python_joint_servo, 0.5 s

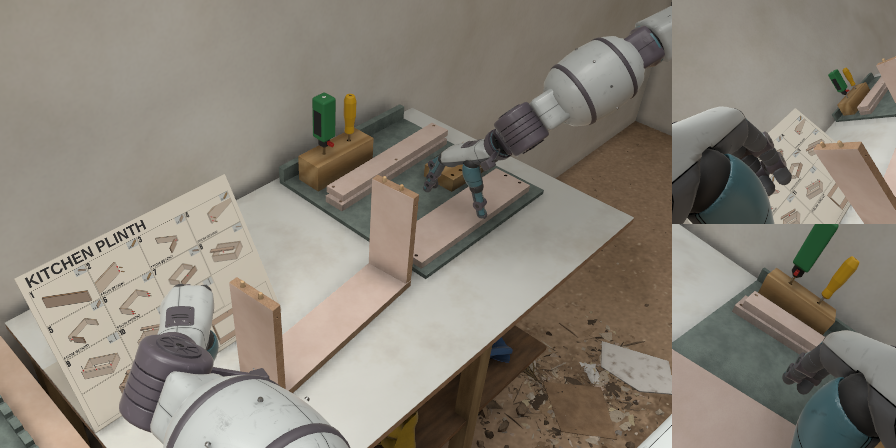R joints 91 64 -112 111 30 -54 90, 641 -349 87, 1 0 -100, 97 -24 1, 119, tips 21 -14 152, 34 130 154, 9 130 155. L joints 90 76 -90 92 140 -36 -66, 707 419 301, 26 -30 -92, -60 70 -39, 50, tips 21 -23 153, 30 -94 154, 6 -93 155. Torso joints 547. Base. Camera 189 902 1078, 40 -66 -63, -85 -52 0
right.servo_j([1.595, 1.111, -1.960, 1.933, 0.518, -0.948, 1.566])
right.gripper.move(0.119)
right.move_thumb(0.021, -0.014, 0.152)
right.move_index(0.034, 0.130, 0.154)
right.move_middle(0.009, 0.130, 0.155)
left.servo_j([1.570, 1.325, -1.568, 1.605, 2.447, -0.620, -1.144])
left.gripper.move(0.050)
left.move_thumb(0.021, -0.023, 0.153)
left.move_index(0.030, -0.094, 0.154)
left.move_middle(0.006, -0.093, 0.155)
torso.move(0.547)
base.move(0.000, 0.000, 0.000)

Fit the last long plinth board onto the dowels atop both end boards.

right.servo_j([1.534, 1.072, -1.969, 1.877, 0.462, -0.922, 1.618])
left.servo_j([1.570, 1.326, -1.568, 1.607, 2.447, -0.620, -1.144])
left.move_thumb(0.022, -0.023, 0.153)
